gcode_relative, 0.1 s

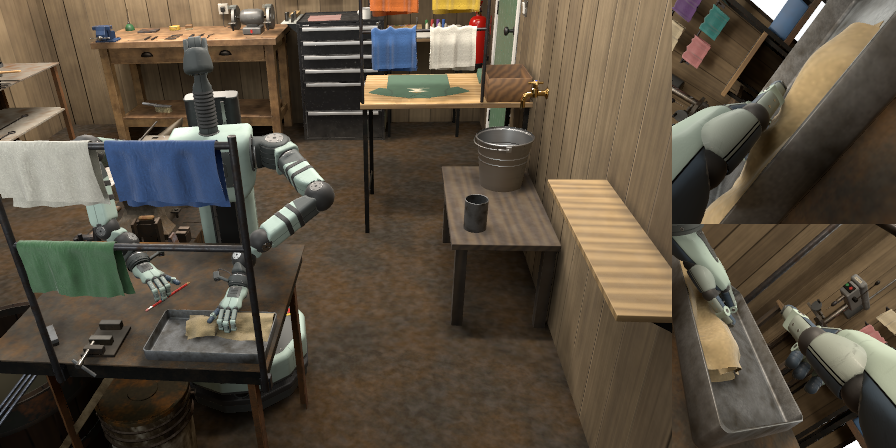R 565 -109 799, 37 27 -89, 73 51 46, 0, tips 54 80 67, 19 67 88, 4 71 93, -11 66 89. L 613 67 719, 32 -7 -94, -92 21 -33, 0, tips 54 -81 67, 19 -69 88, 4 -71 93, -11 -66 89. Base. Camera 1912 309 1724, -88 4 -47, 7 100 -4

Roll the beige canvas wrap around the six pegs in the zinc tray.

G4 P0
